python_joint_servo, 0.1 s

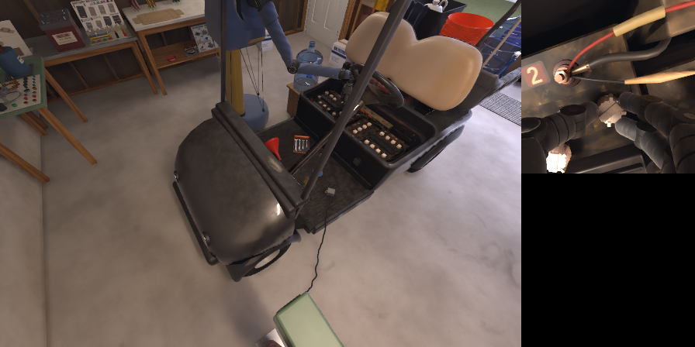R joints 21 20 40 65 14 -94 53, 644 -828 532, 0 -1 -100, -35 -94 0, 20, tips 0 -22 176, 15 21 178, -15 19 176. Torso joints 671. Base. Camera -934 -1977 1822, 29 51 -81, 87 -50 0
arm.servo_j([0.366, 0.352, 0.690, 1.141, 0.246, -1.635, 0.921])
arm.gripper.move(0.020)
arm.move_thumb(0.000, -0.022, 0.176)
arm.move_index(0.015, 0.021, 0.178)
arm.move_middle(-0.015, 0.019, 0.176)
torso.move(0.671)
base.move(0.000, 0.000, 0.000)

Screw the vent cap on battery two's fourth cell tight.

arm.servo_j([0.380, 0.359, 0.663, 1.118, 0.379, -1.632, 1.071])
arm.gripper.move(0.005)
arm.move_thumb(0.000, 0.002, 0.165)
arm.move_index(0.015, 0.002, 0.170)
arm.move_middle(-0.015, 0.002, 0.170)
